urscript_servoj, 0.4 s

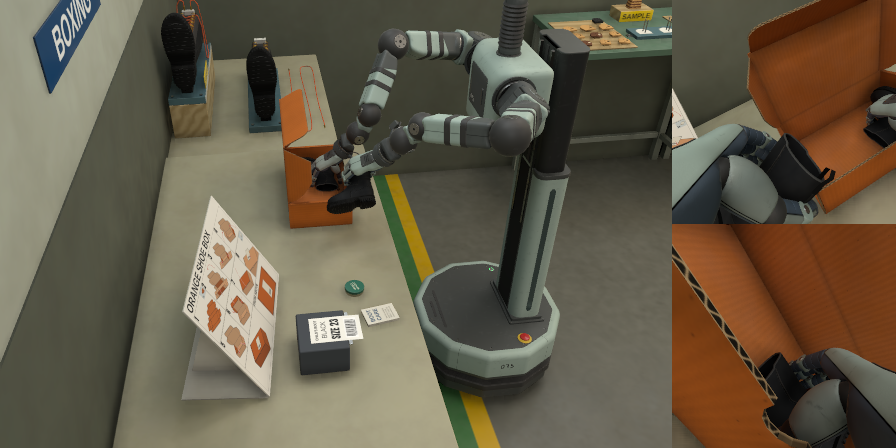R joints 107 -11 36 80 46 11 2, 574 -35 799, 0 -17 -98, 100 -1 0, 77, tips 12 -5 104, 18 84 106, 4 84 105, -10 85 102. L joints 125 64 52 120 36 7 -27, 502 193 956, 0 -47 -88, -100 0 1, 42, tips 12 -11 104, 17 -67 105, 3 -65 105, -11 -73 102. Torso joints 697. Base. Camera 728 1698 1890, -9 -81 -58, -99 12 -1
servoj([1.8739, -0.1903, 0.6235, 1.3999, 0.8093, 0.1989, 0.0272]) # right
rq_move(13) # right
set_thumb([0.012, -0.005, 0.104]) # right
set_index([0.018, 0.084, 0.106]) # right
set_middle([0.004, 0.084, 0.105]) # right
set_ring([-0.010, 0.085, 0.102]) # right
servoj([2.1849, 1.1097, 0.9081, 2.0954, 0.6239, 0.1227, -0.4681]) # left
rq_move(122) # left
set_thumb([0.012, -0.011, 0.104]) # left
set_index([0.017, -0.067, 0.105]) # left
set_middle([0.003, -0.065, 0.105]) # left
set_ring([-0.011, -0.073, 0.102]) # left
set_torso([0.697])
set_base([0.000, 0.000, 0.0000])

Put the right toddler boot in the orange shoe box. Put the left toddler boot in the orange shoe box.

servoj([1.9338, -0.1857, 0.6496, 1.4204, 0.8288, 0.1581, 0.0251]) # right
rq_move(12) # right
set_index([0.018, 0.083, 0.106]) # right
set_middle([0.004, 0.083, 0.105]) # right
servoj([2.1866, 1.1099, 0.9082, 2.0972, 0.6259, 0.1247, -0.4681]) # left
rq_move(169) # left
set_thumb([0.013, -0.032, 0.101]) # left
set_index([0.018, -0.054, 0.103]) # left
set_middle([0.003, -0.060, 0.103]) # left
set_ring([-0.011, -0.068, 0.102]) # left
set_base([0.000, 0.000, 0.0001])
